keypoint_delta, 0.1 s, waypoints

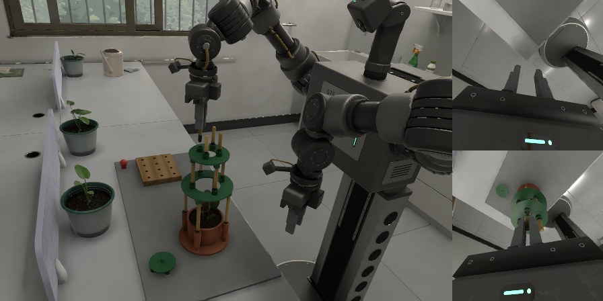R -37 368 783, 0 100 -1, 28 0 96, 9. L 207 526 595, 0 100 0, 60 0 80, 30. Base. Camera 773, 4 49 87, 100 -8 0

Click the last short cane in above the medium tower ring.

R502500499500499509495499492 L501500499500500501500500501 B501500500
